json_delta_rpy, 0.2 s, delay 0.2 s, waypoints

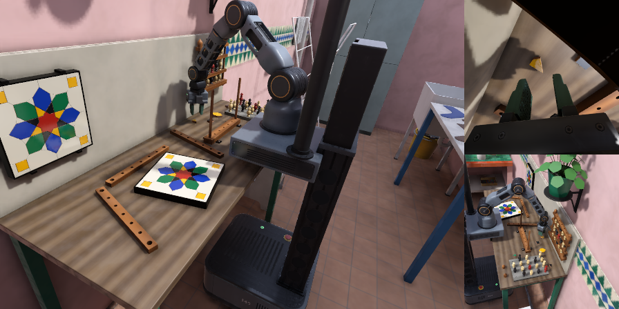R 508 -113 65, 1 0 -100, -71 -71 -1, 34. Base. Camera -153 968 561, 33 -80 -50, -90 -43 10

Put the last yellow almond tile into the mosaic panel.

{"arm": {"position": {"x": 10.0, "y": 1.1, "z": -28.6}, "rotation": {"roll": 0.0, "pitch": -0.1, "yaw": 0.1}}}
